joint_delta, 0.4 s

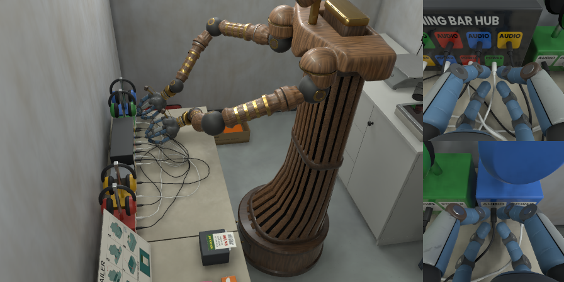R joints 53 87 -129 95 6 -35 -120, 855 -383 54, 79 0 -62, -43 -71 -55, 23, tips 0 -21 179, 21 0 179, 0 21 179, -21 0 179. L joints 4 74 -118 86 6 -79 -109, 811 -124 78, 91 1 -41, 30 -71 64, 22, tips 0 21 179, 21 0 179, 0 -21 179, -21 0 179. Torso joints 414. Base. Camera 723 1539 1381, -12 -76 -63, -99 15 1

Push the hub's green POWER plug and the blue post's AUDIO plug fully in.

R500500500500500500500501t500500500i501500501m500500500r501500501 L492491494478478504514500t500500500i500500500m500500500r500500500 B500500500
